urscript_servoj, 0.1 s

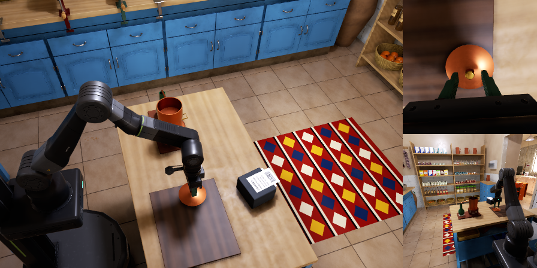R joints 7 48 70 0 62 -10, 630 -131 60, 0 0 -100, -5 100 0, 45. Torso joints 450. Base. Camera 488 -834 1212, 16 64 -75, 98 -22 2
servoj([0.1136, 0.8313, 1.2260, -0.0001, 1.0822, -0.1671])
rq_move(151)
set_torso([0.450])
set_base([0.000, 0.000, 0.0000])

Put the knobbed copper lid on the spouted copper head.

servoj([0.1138, 0.8485, 1.2359, 0.0000, 1.0543, -0.1670])
set_base([0.000, 0.000, 0.0001])
